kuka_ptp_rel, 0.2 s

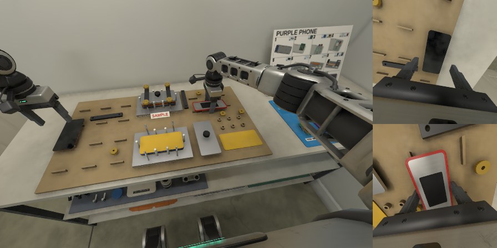R joints 74 20 -83 45 78 -80 -65, 591 -205 22, 0 0 -100, 100 -1 0, 74. L joints 78 55 -79 72 84 -89 17, 516 389 109, 0 0 -100, -1 100 0, 79. Torso joints 367. Base. Head -10 50. Camera 116 -13 476, 64 -11 -76, -17 -99 0

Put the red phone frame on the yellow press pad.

R: PTP_REL {A1 0.89, A2 0.92, A3 0.37, A4 1.89, A5 0.03, A6 -1.30, A7 0.84}
R: GRIP(69.3)
L: PTP_REL {A1 -0.01, A2 0.12, A3 0.02, A4 0.17, A5 0.01, A6 0.02, A7 0.05}
